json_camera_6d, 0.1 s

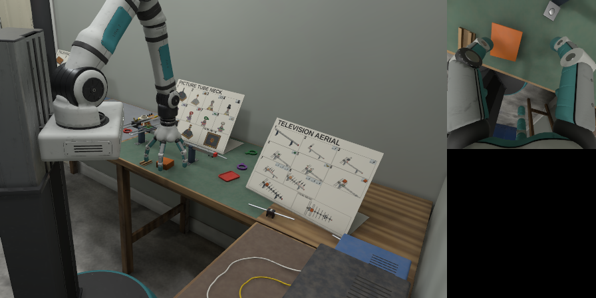R -226 39 1385, -7 91 41, 43 40 -81, 148, tips 0 -82 147, 78 -25 147, 48 66 147, -48 66 147, -78 -25 146. Base. Camera 676, 7 -91 -40
{"arm": {"position": [-0.226, 0.039, 1.385], "rotation": [0.899, -0.116, 0.423, 0.433, 0.396, -0.810], "gripper": 0.148, "thumb": [0.000, -0.082, 0.147], "index": [0.078, -0.025, 0.147], "middle": [0.048, 0.066, 0.147], "ring": [-0.048, 0.066, 0.147], "little": [-0.078, -0.025, 0.146]}, "base": [0.000, 0.000, 0.000]}

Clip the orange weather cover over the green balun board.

{"arm": {"position": [-0.230, 0.026, 1.400], "rotation": [0.775, -0.206, 0.598, 0.628, 0.361, -0.690], "gripper": 0.132, "thumb": [0.000, -0.073, 0.147], "index": [0.069, -0.022, 0.147], "middle": [0.042, 0.059, 0.147], "ring": [-0.043, 0.059, 0.147], "little": [-0.068, -0.022, 0.146]}, "base": [0.000, 0.000, 0.000]}
